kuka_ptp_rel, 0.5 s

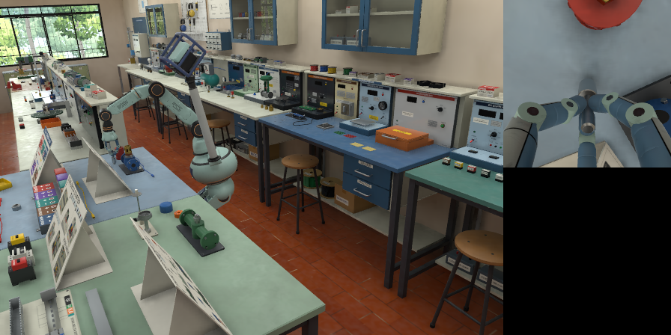R joints -13 23 83 -3 64 -128, 515 118 933, 0 0 -100, -79 62 0, 5, tips 0 -9 145, 9 5 146, -10 6 145. Torso joints 168. Base. Camera 17 2607 1723, -14 -92 -37, -98 17 -5

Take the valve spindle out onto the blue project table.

PTP_REL {A1 0.01, A2 0.03, A3 0.11, A4 0.00, A5 -0.14, A6 0.00}
GRIP(19.7)
SET_thumb({thumb_x 0.0, thumb_y -32.0, thumb_z 15.3})
SET_index({index_x 38.0, index_y 21.3, index_z 26.4})
SET_middle({middle_x -36.4, middle_y 20.3, middle_z 24.3})
